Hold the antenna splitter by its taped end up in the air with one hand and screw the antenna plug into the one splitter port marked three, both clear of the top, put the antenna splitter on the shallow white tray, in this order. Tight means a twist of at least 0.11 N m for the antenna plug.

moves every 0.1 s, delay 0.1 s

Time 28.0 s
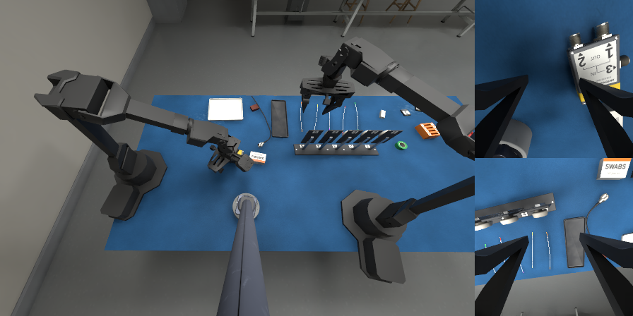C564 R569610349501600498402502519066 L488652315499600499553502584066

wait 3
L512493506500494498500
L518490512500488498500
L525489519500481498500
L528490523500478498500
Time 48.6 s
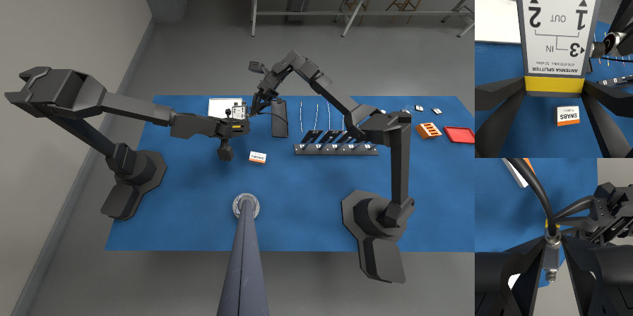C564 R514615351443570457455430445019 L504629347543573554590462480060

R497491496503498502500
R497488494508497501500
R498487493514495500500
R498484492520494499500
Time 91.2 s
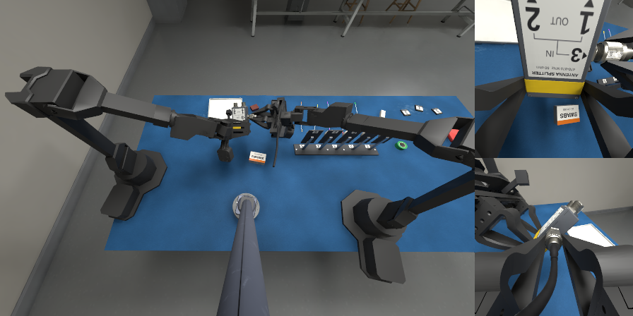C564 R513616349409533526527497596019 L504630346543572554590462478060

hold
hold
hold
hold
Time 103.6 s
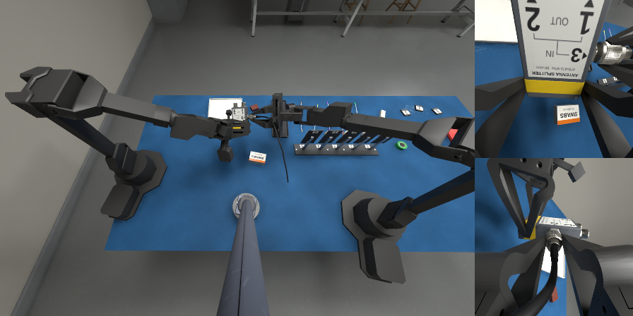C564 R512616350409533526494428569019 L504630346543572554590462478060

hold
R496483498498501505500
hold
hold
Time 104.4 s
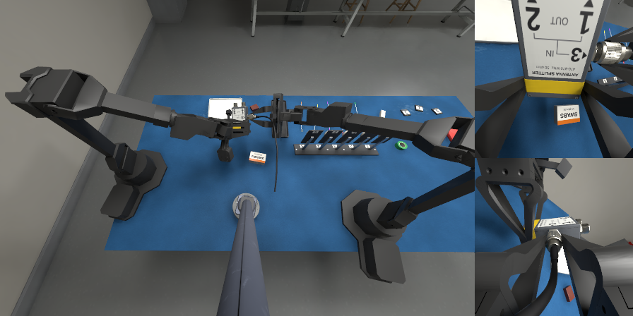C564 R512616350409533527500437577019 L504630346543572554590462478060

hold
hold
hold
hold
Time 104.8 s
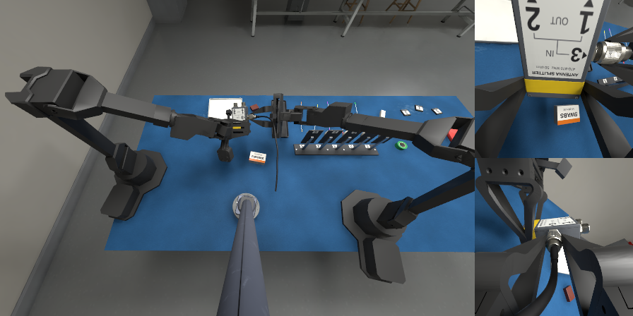C564 R512616350409533527500437577019 L504630346543572554590462478060

hold
hold
R496483498493502506500
R496483498486504508500
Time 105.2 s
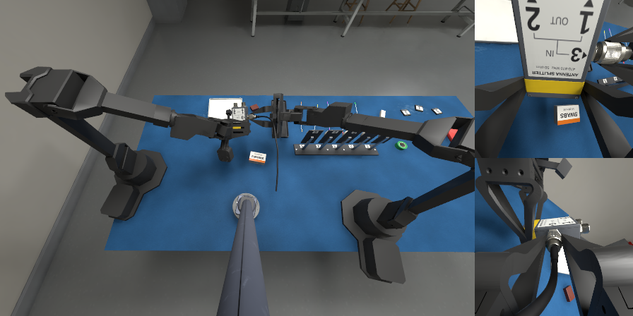C564 R512616350409533527500438578019 L504630346543573554590462478060

R496483499481506510500
R496483499481506509500
R497483500487505507500
R497484500
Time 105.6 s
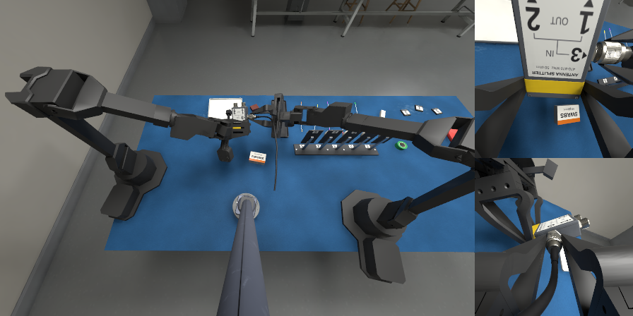C564 R512616349409533526511459591019 L504630346543573553590462478060

hold
R497484500
hold
hold
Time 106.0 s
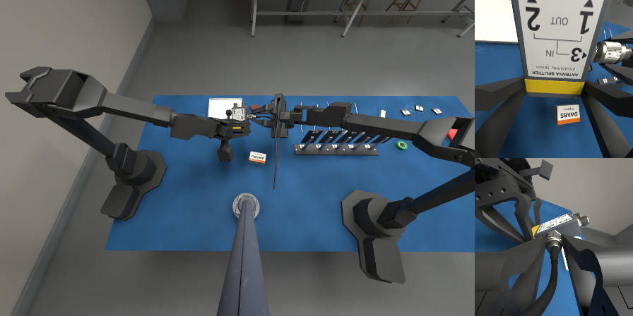C564 R512616349409533526511459591019 L504630346543573553590462478060

hold
hold
hold
hold
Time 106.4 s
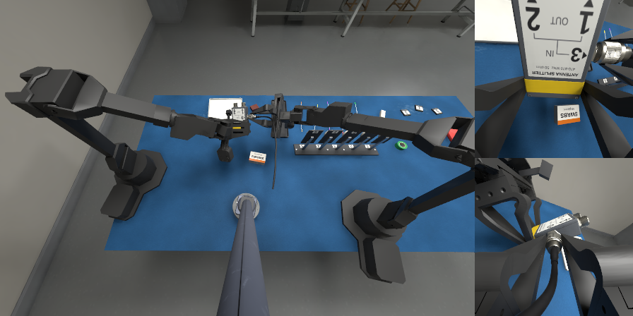C564 R512616349409533526511459591019 L504630346543573553590462478060

hold
hold
R497484500500500504500
R497484500496502505500
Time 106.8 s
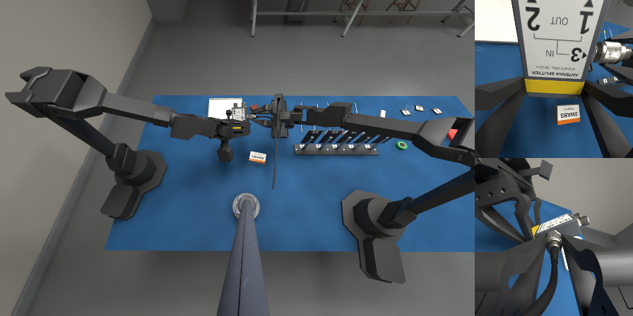C564 R512616349409533526511459591019 L504630346543573553590462478060

R497484500492503506500
R497484500489504507500
R497485500488505507500
hold
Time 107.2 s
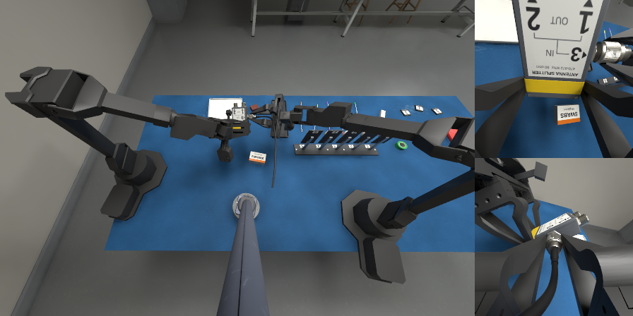C564 R512616349409533526516470594019 L504630346543573553590462478060

R497485500495502505500
hold
hold
hold
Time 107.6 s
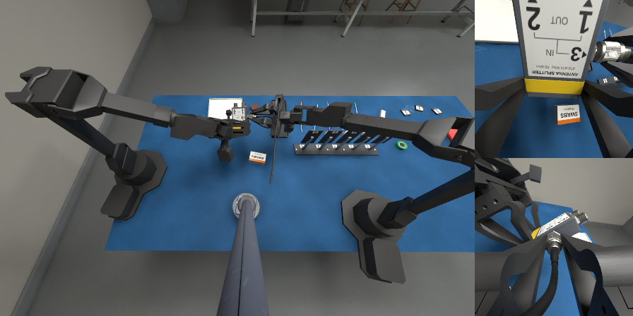C564 R512616350409533526518474595019 L504630346543573553590462478060

hold
R497485500500500503521
hold
hold
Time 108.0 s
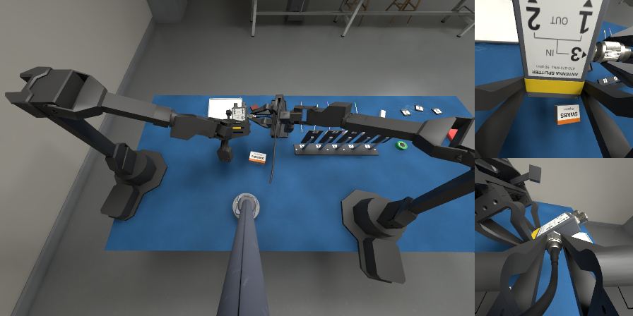C564 R512616349409533526519476595032 L504630346543573553590462478060

hold
hold
hold
R498485500509498501510
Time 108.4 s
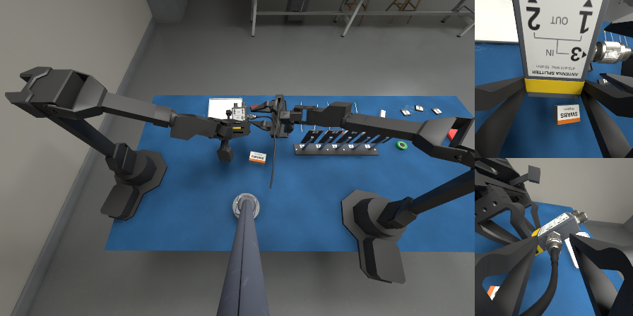C564 R512616349409533526519476595040 L504630346543573553590462478060

R498485500527491495500
R498486500546485490500
R498486499559480486500
R498486500563479485500
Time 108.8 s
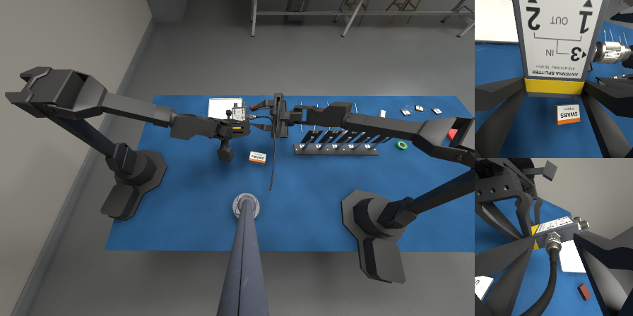C564 R512616350409532526500437578050 L504630346543573553590462479060

R498486499563479484500
R498486499563479484500
R498486499563479484500
R498486499563479484500
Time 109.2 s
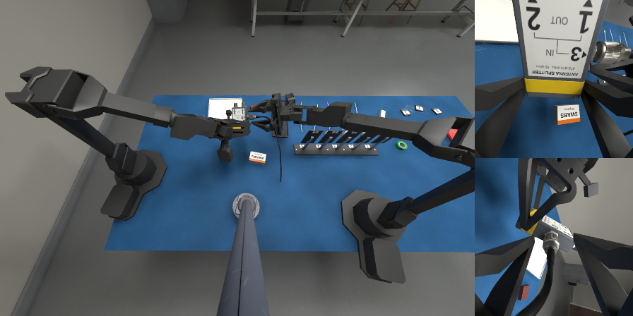C564 R512615350409532526467406502050 L504630346543573553590462479060

R498486500563479484500
R498486500564479484500
R498486500564479484500
R499484499558481486516
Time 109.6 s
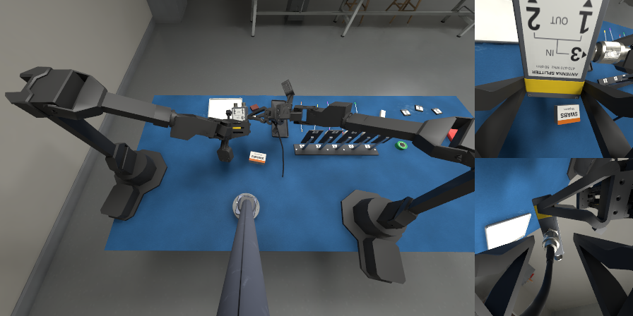C564 R512615350409532526459434437050 L504630346543573553590462479060

R504478496538487492500
R509469494520492498500
R513455493509495502500
R514444495506494503500 L503491505500498498500
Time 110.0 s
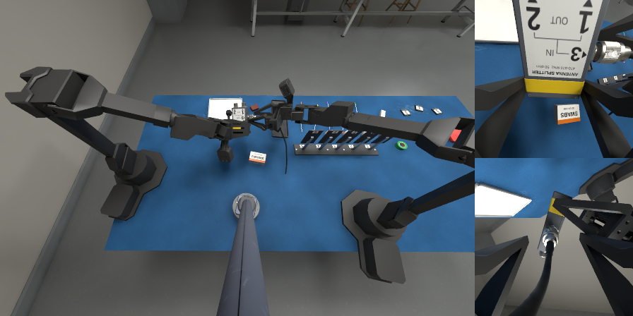C564 R514611348408532524464460416066 L504630346543573553590462478060

R516437498504490501500 L504489516498492498500
R517435501503487496500 L504487530495485499500
R521442508502486488500 L502487542493479500500
R527454516502489480500 L498489549490474501500
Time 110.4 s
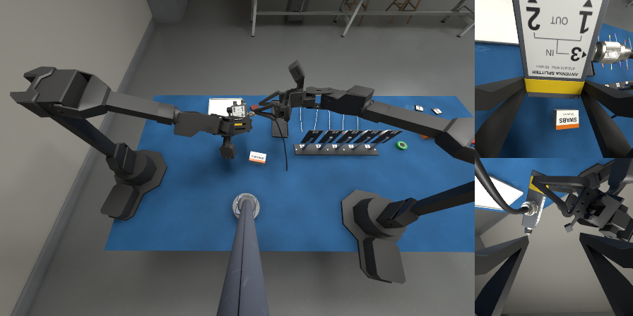C564 R518598348408537512472458413066 L504629352535576555593463491060

R534467527501495474500 L494492551486472501500
R539482535500502471500 L492495551483471501500
R540490540500508471500 L490498551480471501500
R539492538501511475500 L489501549477472501500
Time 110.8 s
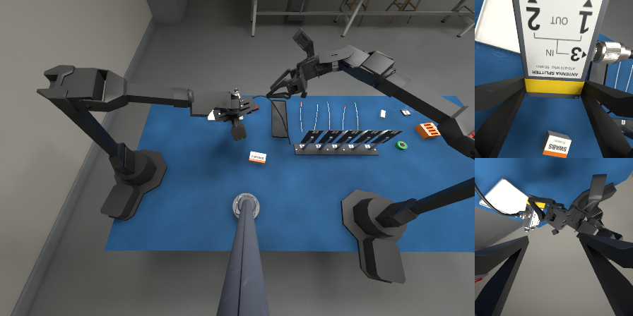C564 R531591359425566511459467415066 L500631370512588546590471532060

R533491532501511480500 L489503546474474500500
R527491524502509486500 L491505542473476498500
R517491515502506492500 L492507539472478495500
L494511535473481493500
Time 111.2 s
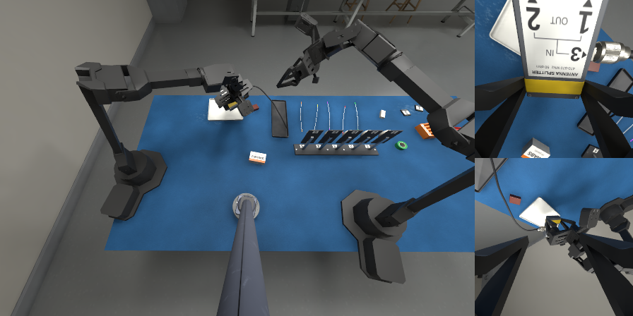C564 R539591367438577517446474420066 L495636383503598518577486562060

L496517533476485491500
L497522529479488491500
L498526522485491492500
L499527514490494494500
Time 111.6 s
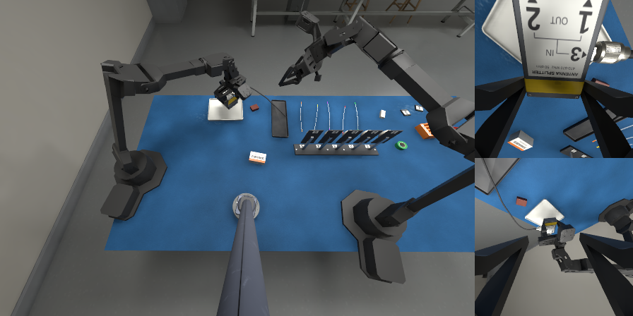C564 R539591367439577518445475420066 L493645391508600496568497573060

L501523508495497496500
L503517504
L502509502
hold
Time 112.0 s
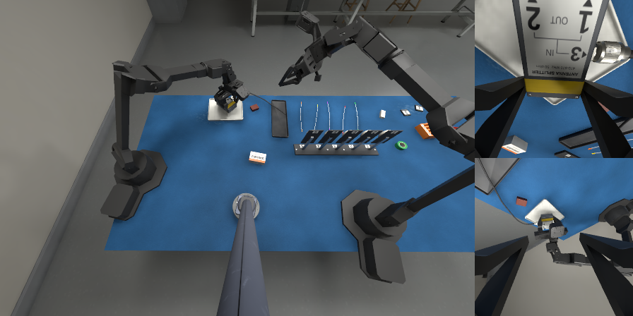C564 R539591367439577518445475420066 L492654392510599491566500575060

L502497502
hold
hold
hold
L502497499
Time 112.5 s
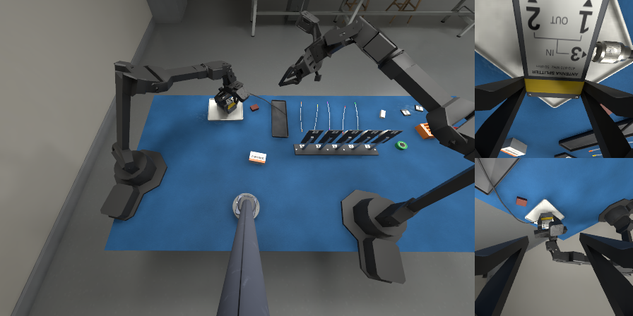C564 R539591367439577518445475420066 L493654392510599491566500575060

L502501498
L502504497
L503506497
L504506498500500498500
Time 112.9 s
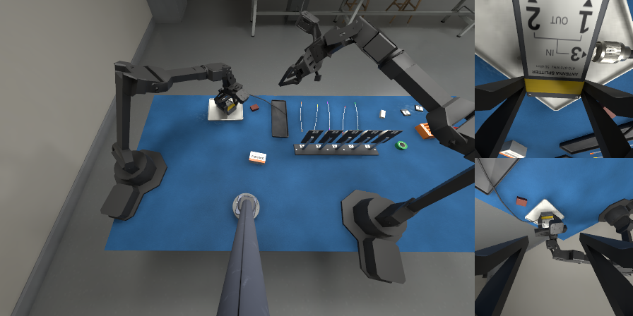C564 R539591367439577518445475420066 L492657392511599491566500575060

L505504499
L505501501
L504498502
L504497502
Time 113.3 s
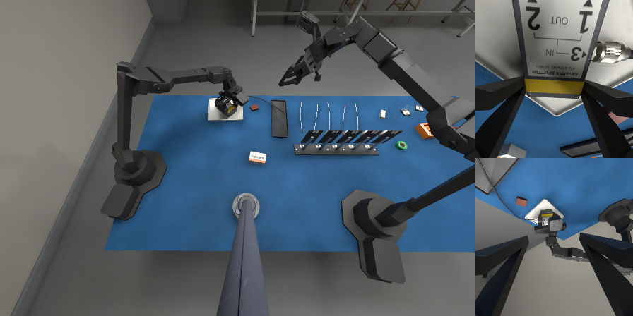C564 R539591367439577518445475420066 L492659391511599490566500576060

hold
hold
L503490503502500498500
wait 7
L503490503502500498510
hold
hold
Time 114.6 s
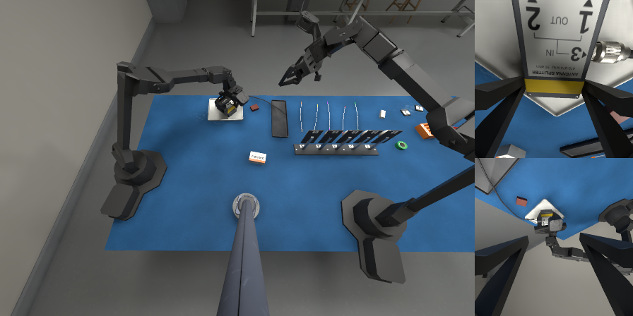C564 R539591367439577518445475420066 L492659391511599490566500576066

hold
L503489503
L504484503
L504477504
L504464504
L505450504
L504434504
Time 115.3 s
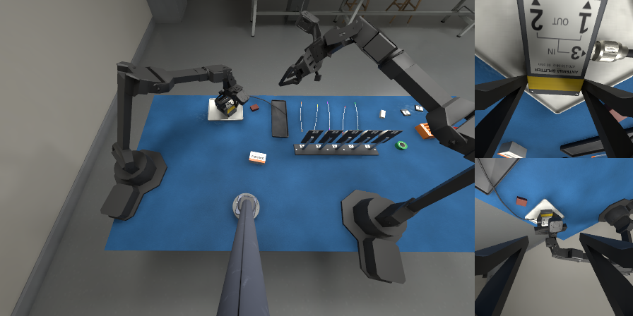C564 R539591367439577518445475420066 L492654391509599489565503576066

L504422505
L502421505504501496500
L500425505
L498434505
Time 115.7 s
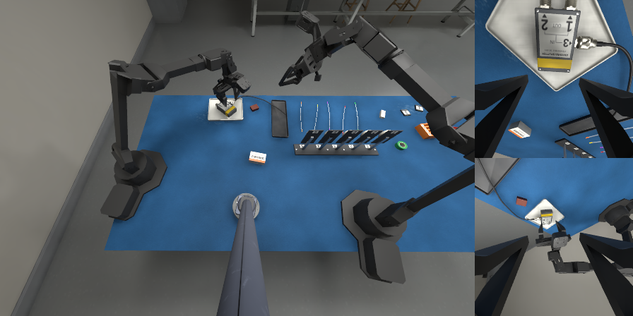C564 R539591367439577518445475420066 L492636392509599489566502575066

L497443506
L497456505
hold
hold
